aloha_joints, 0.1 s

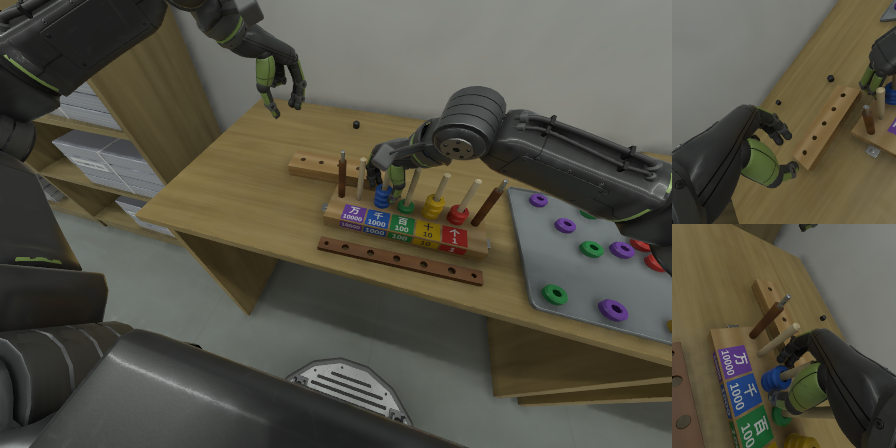R joints 89 24 -79 106 67 -71 41, 473 35 881, 3 1 -100, 73 68 3, 41, tips 14 18 124, 24 73 125, 6 75 125, -10 41 58, -22 40 53. L joints 113 59 -87 98 94 -73 17, 516 253 1001, 2 -2 -100, -91 42 -3, 32, tips 15 -23 124, 24 -70 125, 6 -71 126, -10 -40 66, -21 -40 59. Torso joints 260. Base. Camera 95 23 1223, 60 18 -78, 29 -96 0
[1.966, 1.032, -1.520, 1.715, 1.645, -1.276, 0.301, 0.33, 0.015, -0.023, 0.124, 0.024, -0.070, 0.125, 0.006, -0.071, 0.126, -0.010, -0.040, 0.066, -0.021, -0.040, 0.059, 1.555, 0.427, -1.373, 1.852, 1.166, -1.236, 0.712, 0.42, 0.014, 0.018, 0.124, 0.024, 0.073, 0.125, 0.006, 0.075, 0.125, -0.010, 0.041, 0.058, -0.022, 0.040, 0.053, 0.260, 0.000, 0.000, 0.000]

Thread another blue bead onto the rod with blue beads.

[1.966, 1.032, -1.520, 1.715, 1.645, -1.276, 0.301, 0.33, 0.015, -0.023, 0.124, 0.024, -0.071, 0.125, 0.006, -0.071, 0.126, -0.010, -0.040, 0.066, -0.021, -0.040, 0.059, 1.566, 0.426, -1.364, 1.848, 1.182, -1.245, 0.706, 0.43, 0.015, 0.018, 0.124, 0.024, 0.075, 0.125, 0.006, 0.075, 0.125, -0.010, 0.040, 0.064, -0.021, 0.039, 0.058, 0.260, 0.000, 0.000, 0.000]
